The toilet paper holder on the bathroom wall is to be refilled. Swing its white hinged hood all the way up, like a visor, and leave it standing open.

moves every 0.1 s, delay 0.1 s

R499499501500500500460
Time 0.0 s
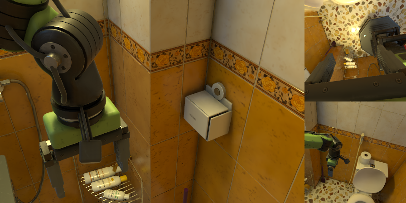C536 R475598332500600500412500452094e418516353

R502502506501500499460
R506508514502500497460
R510515524503500494460
R514521534504500492460
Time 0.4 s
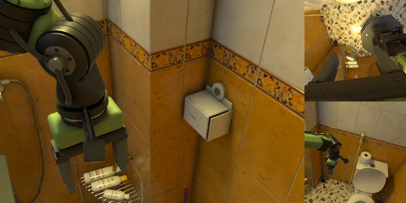C536 R476601335503600502412503452070e418516353

R518525540505500491460
R520528544505500490460
R521529546506500489466
R521529547506500488500
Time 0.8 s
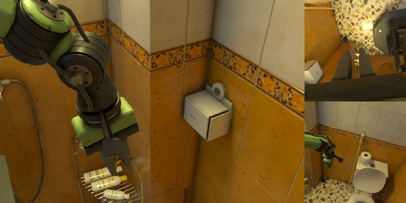C536 R484612352516598509414518453012e421518356

R521529547506500488500
R520529548506500488500
R520529547506500489500
R521529546506500489500e523520511
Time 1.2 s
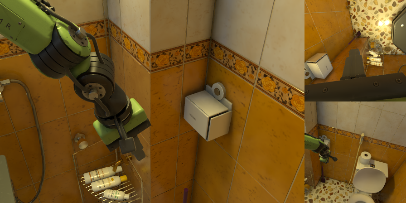C536 R493624371531594517418535455000e428523360

R521529546506500488500
R521529546506500488500
R520528546506500488500
R521528546506500488500
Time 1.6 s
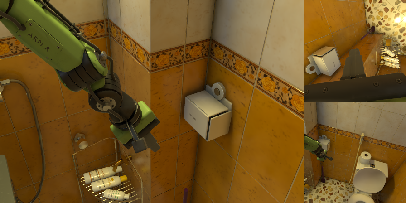C536 R502637390545586524424551459000e438532366

R521528546506500488500
R521528546506500488500
R520528546506500488500
R520528546506500488500e516545524
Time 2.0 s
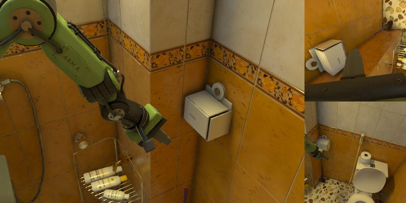C536 R511649409557576531434565464000e447546376

R520528546507500488500
R521527545507501489500
R519525542506500489500
R516522538505500490500
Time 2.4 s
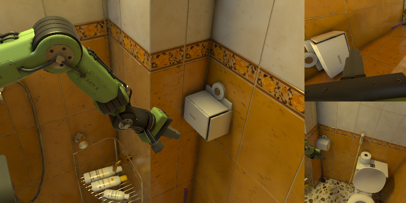C536 R520661427568563537444578471000e452565386

R513518529504500492500
R510512522503501494500
R506506512
R502502505500500498500
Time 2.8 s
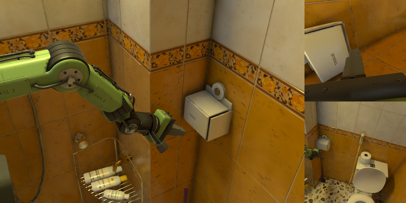C536 R525668439574554540452584475000e452581394

hold
R499499499500500499500
hold
hold
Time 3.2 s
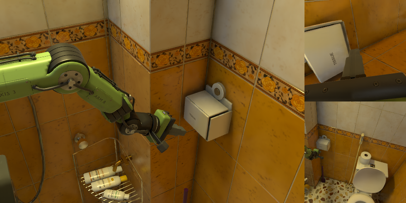C536 R525669439575553540453585475000e452583395

hold
hold
R500498500
R500497499
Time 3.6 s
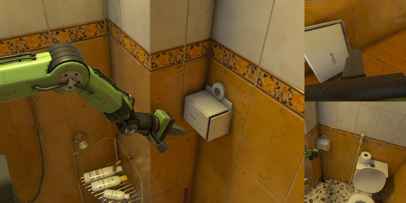C536 R525669440575553540453585475000e452583395

hold
hold
hold
R506503503501499499500
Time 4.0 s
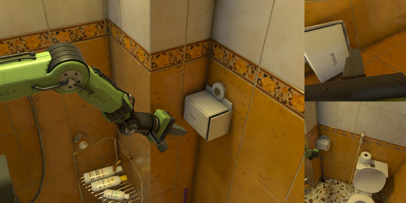C536 R525668439575553540453585475000e452583395

R514507505502499498500
R518510508
R519508509501500498500
R515505509
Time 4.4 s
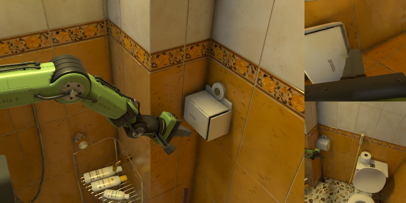C536 R531672442575551542455586476000e452590395

R510501506
R505495503
R502493501
R500493500
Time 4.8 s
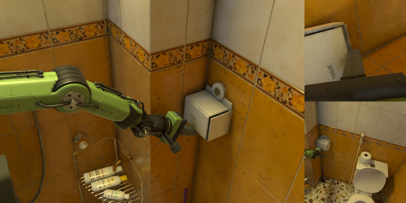C536 R535672444576550542456586476000e451597395

R498493499
R496490498500500500500e502486496
R493487496
R491482495500500500500
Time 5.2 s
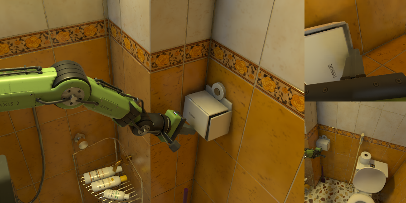C536 R534670443575551541455586475000e451594395

R490479494499500501500
R490474494499500502500
R490470494499500502500
R492466495499500502500
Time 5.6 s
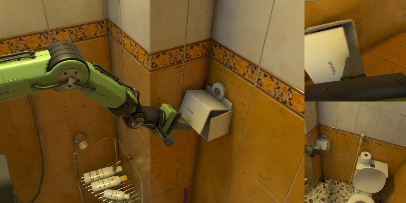C536 R529663441574554540452584474000e452582394

R494465497499500502500e497465493
R498464499499500501500
R501464501499500501500
R504466502500500501500
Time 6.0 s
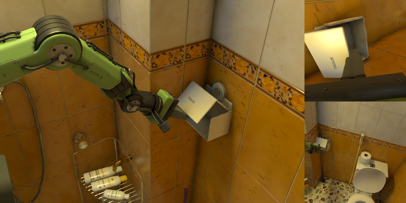C536 R526649439572558539449582472000e450567392

R505470503
R507472503
R507475503
R506481503
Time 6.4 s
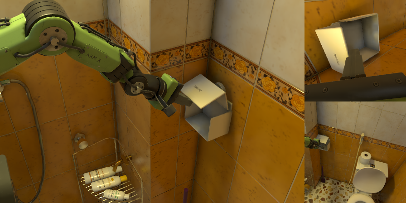C536 R528639440571559539448581472000e448559391

R505485503
R504489502
R503492502
hold
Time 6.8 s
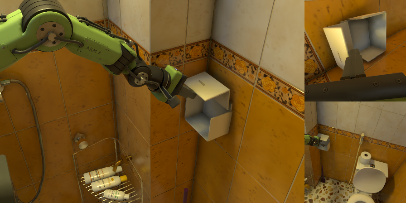C536 R530633441571559539448581472000e447556391

hold
hold
R496495498
R492493496500500500500
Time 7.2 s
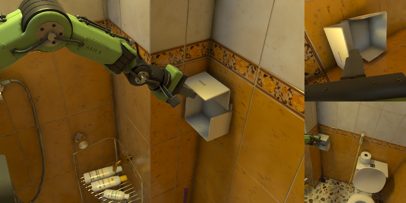C536 R531633442571559539448581472000e447556392

R485489492498500502500
R479485488497500505500
R473482485495500509500
R471478484494500511540e484467488
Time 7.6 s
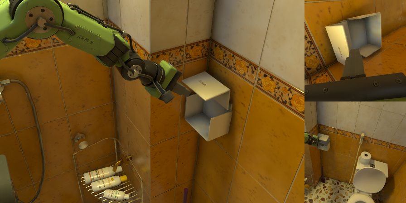C536 R524628438568563537445578470000e444549390

R470475483493500514540
R470473483492500515540
R472474485492499515540
R475477487492499514540
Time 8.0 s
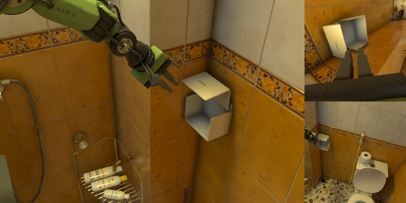C536 R514619432557576531433565464014e437536386

R482483490494500511540
R488489494495500508540
R494495496497500505536
R497497498
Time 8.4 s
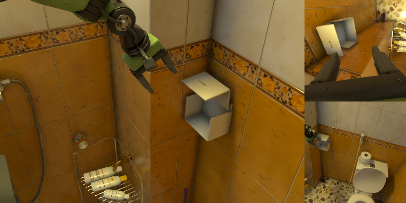C536 R506612428544587524424550458079e432530384

R499499499
hold
hold
hold
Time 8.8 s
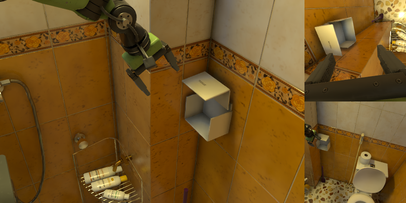C536 R506612428543587524424549458094e432530384

hold
hold
hold
hold
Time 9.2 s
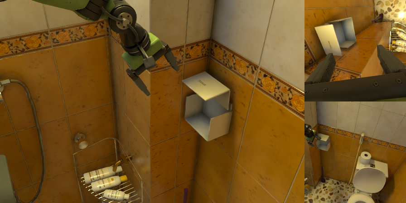C536 R506612428543587523424549458094e432530384

hold
hold
hold
hold
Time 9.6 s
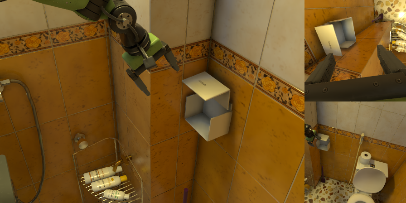C536 R506612428543587523424549458094e432530384

hold
hold
hold
hold
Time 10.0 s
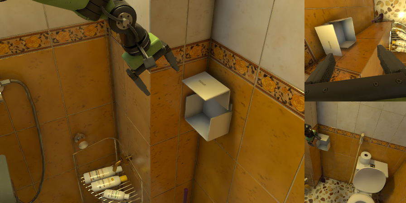C536 R506612428543587523424549458094e432530384

done
